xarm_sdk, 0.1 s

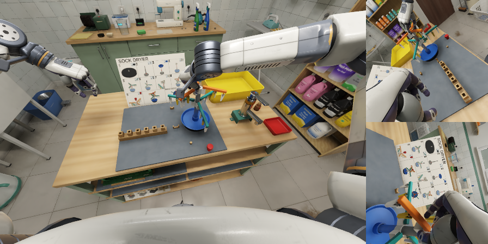R 565 -62 273, 31 -33 -89, 75 66 2, 15, tips 15 26 124, 15 68 126, 7 43 73, -10 41 66, -22 39 59. L 537 364 282, 0 0 -100, -17 99 0, 14, tips 15 -26 124, 15 -67 125, 6 -43 74, -10 -41 66, -21 -39 60. Camera 126 -3 596, 63 -2 -78, -4 -100 0
right.set_servo_cartesian([565.3, -61.9, 273.3, 178.5, 26.9, 130.6])
right.set_gripper_position(129)
right.move_thumb(14.9, 25.8, 124.0)
right.move_index(15.2, 67.6, 125.5)
right.move_middle(6.6, 43.0, 73.4)
right.move_ring(-9.6, 40.6, 65.6)
right.move_little(-21.6, 38.8, 59.4)
left.set_servo_cartesian([536.8, 363.8, 281.6, 179.9, 0.1, -170.5])
left.set_gripper_position(128)
left.move_thumb(14.9, -26.0, 124.1)
left.move_index(15.1, -67.5, 125.2)
left.move_middle(6.1, -43.3, 74.2)
left.move_ring(-9.8, -40.5, 65.6)
left.move_little(-21.3, -39.0, 59.8)

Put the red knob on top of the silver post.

right.set_servo_cartesian([555.8, -53.9, 298.3, 178.2, 26.7, 129.7])
right.set_gripper_position(125)
right.move_thumb(15.0, 25.9, 124.0)
right.move_index(14.7, 67.7, 125.4)
right.move_middle(6.6, 43.9, 74.3)
right.move_ring(-9.6, 40.6, 66.1)
right.move_little(-21.4, 38.8, 59.4)
left.set_servo_cartesian([536.8, 364.0, 281.6, 179.9, 0.1, -170.5])
left.set_gripper_position(126)
left.move_thumb(15.3, -25.9, 124.1)
left.move_index(15.0, -67.5, 125.0)
left.move_middle(6.5, -43.5, 74.6)
left.move_ring(-9.8, -40.7, 65.5)
left.move_little(-21.3, -39.3, 59.3)
